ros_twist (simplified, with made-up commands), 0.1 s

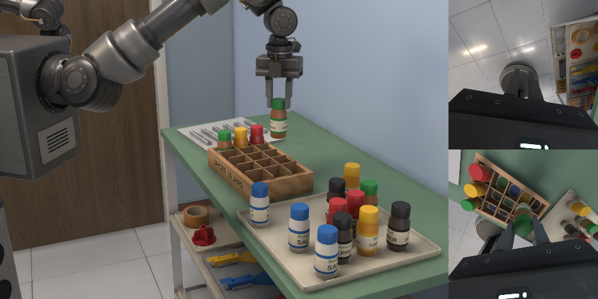R 443 -563 1006, -1 0 -100, -2 -100 0, 36. L 526 167 931, 0 0 -100, 19 -98 0, 16. Base. Camera -789 -868 1375, 87 32 -36, 34 -94 -2

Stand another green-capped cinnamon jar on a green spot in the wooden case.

right_twist: {linear: {x: 0.165, y: 0.123, z: -0.009}, angular: {x: 0.00, y: 0.00, z: 0.00}}
right_gripper: {position: 0.031}
left_twist: {linear: {x: 0.000, y: 0.000, z: 0.000}, angular: {x: 0.00, y: 0.00, z: 0.00}}
left_gripper: {position: 0.016}
cmd_vel: {linear: {x: 0.000, y: 0.000}, angular: {z: 0.00}}
